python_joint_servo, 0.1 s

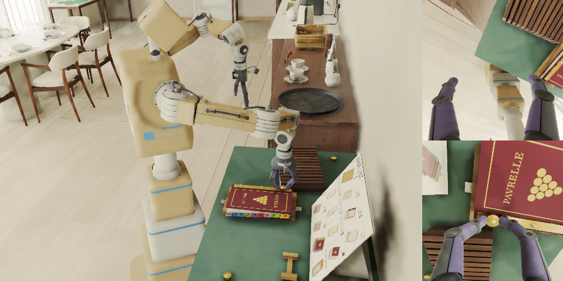R joints 80 32 -102 80 -71 -6 -22, 422 -286 73, 0 0 -100, -93 36 0, 17, tips 0 -17 145, 0 17 146. L joints 116 8 -103 89 -82 25 -100, 394 111 304, 0 0 -100, 0 -100 0, 126, tips 0 75 146, 0 -74 147. Torso joints 584. Base. Camera -166 -1446 1007, 22 85 -48, 96 -28 -6
right.servo_j([1.404, 0.566, -1.778, 1.393, -1.244, -0.096, -0.377])
right.gripper.move(0.017)
right.move_thumb(0.000, -0.017, 0.145)
right.move_index(0.000, 0.017, 0.146)
left.servo_j([2.027, 0.138, -1.790, 1.552, -1.427, 0.444, -1.745])
left.gripper.move(0.126)
left.move_thumb(0.000, 0.075, 0.146)
left.move_index(0.000, -0.074, 0.147)
torso.move(0.584)
base.move(0.000, 0.000, 0.000)

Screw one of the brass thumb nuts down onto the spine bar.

right.servo_j([1.373, 0.571, -1.721, 1.384, -1.277, -0.125, 0.101])
right.gripper.move(0.003)
right.move_thumb(0.000, 0.008, 0.133)
right.move_index(0.000, -0.018, 0.126)
left.servo_j([2.025, 0.139, -1.790, 1.554, -1.426, 0.443, -1.743])
